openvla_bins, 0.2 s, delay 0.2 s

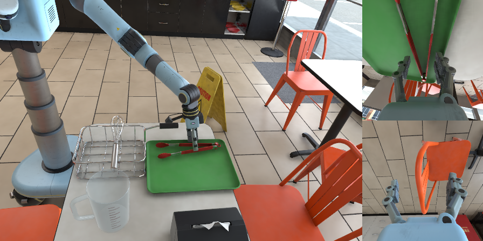R -895 86 755, -9 78 62, 99 -1 16, 104. L 56 101 1055, 12 87 48, -10 -47 87, 59. Camera 1509, 9 -78 -62

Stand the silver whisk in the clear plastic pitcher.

128 128 128 128 128 128 255 121 98 123 131 142 151 136
